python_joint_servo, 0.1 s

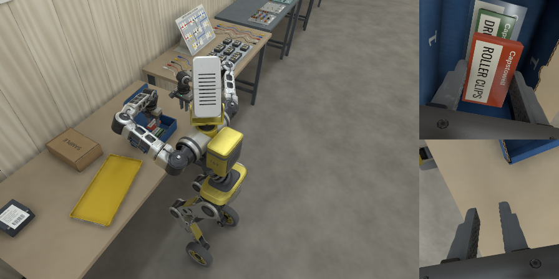R joints 113 58 -94 127 -71 95 -21, 331 -201 166, 1 0 -100, 100 0 1, 24. L joints 110 7 -105 85 -69 80 -8, 429 -30 117, 0 0 -100, -99 -14 0, 48. Torso joints 320. Base. Camera -464 780 1199, 37 -59 -72, -83 -55 3
right.servo_j([1.975, 1.006, -1.635, 2.211, -1.236, 1.658, -0.359])
right.gripper.move(0.024)
left.servo_j([1.920, 0.119, -1.837, 1.490, -1.203, 1.390, -0.138])
left.gripper.move(0.048)
torso.move(0.320)
base.move(0.000, 0.000, 0.000)

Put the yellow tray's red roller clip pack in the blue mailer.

right.servo_j([1.974, 1.006, -1.635, 2.209, -1.236, 1.657, -0.360])
left.servo_j([1.875, 0.112, -1.866, 1.494, -1.242, 1.347, -0.128])
left.gripper.move(0.038)
